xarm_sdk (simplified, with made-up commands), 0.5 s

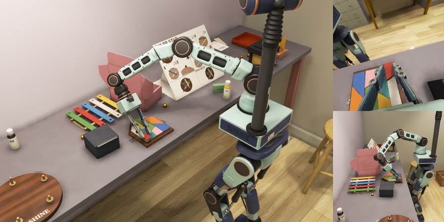R 349 409 65, -66 0 -75, 1 100 -1, 28. Base. Camera -663 1219 1124, 59 -56 -59, -70 -71 -2
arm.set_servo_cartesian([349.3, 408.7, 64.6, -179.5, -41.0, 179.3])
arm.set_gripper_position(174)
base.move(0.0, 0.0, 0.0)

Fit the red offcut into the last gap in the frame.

arm.set_servo_cartesian([352.4, 406.3, 55.8, -179.6, -41.0, 179.3])
arm.set_gripper_position(0)
base.move(0.0, -0.1, 0.0)
